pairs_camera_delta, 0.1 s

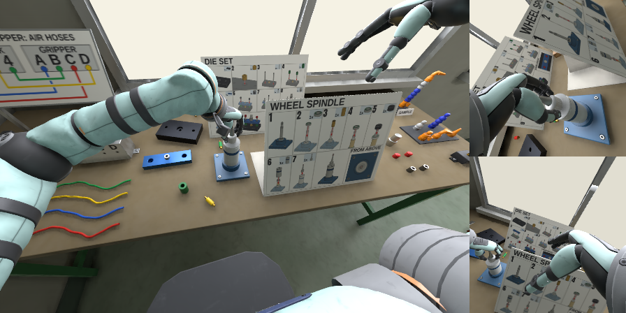R 215 -165 274, -50 54 68, -1 -79 62, 81, tips 13 -10 103, 18 89 104, 3 90 105. L -10 -61 464, -5 62 78, -66 57 -49, 29, tips 12 -19 104, 20 -60 105, 5 -60 105. Base. Head -15 44. Camera 492, 4 -62 -79

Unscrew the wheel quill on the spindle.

R: position x=+0 y=+0 z=+0 thumb thumb_x=+0 thumb_y=+0 thumb_z=+0 index index_x=+0 index_y=+0 index_z=+0 | L: position x=+1 y=-1 z=+1 rotation rx=-0.8 ry=+17.4 rz=+21.4 grip=+1 thumb thumb_x=+0 thumb_y=+0 thumb_z=+0 index index_x=+0 index_y=+0 index_z=+0 middle middle_x=+0 middle_y=-1 middle_z=+0 | base forward=+0 left=+0 turn_left=+0.0 | head pan=+0.1 tilt=+0.0
